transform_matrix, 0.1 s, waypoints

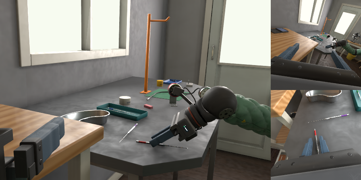R 763 -268 16, 78 11 -62, 14 -99 0, 24. L 797 208 207, 35 -93 -8, -93 -35 5, 110. Camera 582 380 305, 35 -91 -21, -93 -37 4
right matrix: 0.614 0.137 0.778 0.763 0.083 -0.991 0.109 -0.268 0.785 -0.002 -0.619 0.016; gripper: 0.024
left matrix: 0.076 -0.935 0.348 0.797 -0.058 -0.352 -0.934 0.208 0.995 0.051 -0.081 0.207; gripper: 0.110

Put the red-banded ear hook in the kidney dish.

right matrix: 0.613 0.150 0.776 0.764 0.091 -0.989 0.119 -0.268 0.785 -0.002 -0.619 0.015; gripper: 0.000
left matrix: 0.075 -0.934 0.348 0.797 -0.057 -0.352 -0.934 0.209 0.996 0.050 -0.080 0.206
